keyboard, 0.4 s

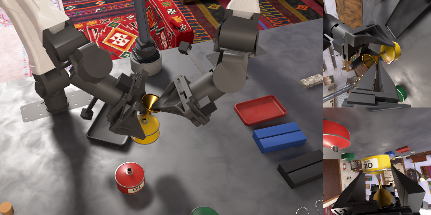R -41 607 533, 82 55 -13, 15 0 99, 69. L -8 547 536, -79 58 -20, 57 82 10, 5. Camera 1519, 0 72 70, 100 0 0

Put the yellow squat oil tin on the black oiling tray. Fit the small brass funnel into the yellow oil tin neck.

R> x10 L> a6 f4 k1 l7 x5
